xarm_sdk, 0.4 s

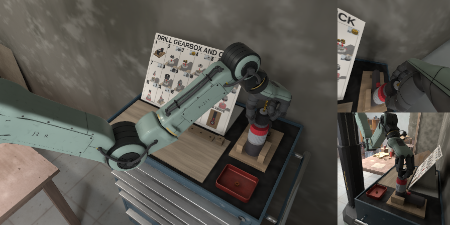R 712 -327 182, 0 -1 -100, 87 -49 0, 47, tips 20 23 148, 31 89 150, 8 89 149, -13 49 79. Base. Camera 130 -502 711, 53 52 -67, 67 -74 -5
arm.set_servo_cartesian([711.8, -326.6, 182.3, 179.9, 0.8, 60.9])
arm.set_gripper_position(349)
arm.move_thumb(19.6, 22.7, 148.5)
arm.move_index(30.6, 89.0, 149.9)
arm.move_middle(8.4, 89.1, 149.4)
arm.move_ring(-13.4, 48.6, 79.3)
base.move(0.0, 0.0, 0.0)

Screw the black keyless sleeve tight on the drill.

arm.set_servo_cartesian([713.4, -326.6, 181.5, 180.0, 0.2, 97.6])
arm.set_gripper_position(346)
arm.move_thumb(19.7, 22.5, 148.5)
arm.move_index(30.6, 88.6, 149.9)
arm.move_middle(8.4, 88.8, 149.4)
arm.move_ring(-13.4, 48.4, 79.1)
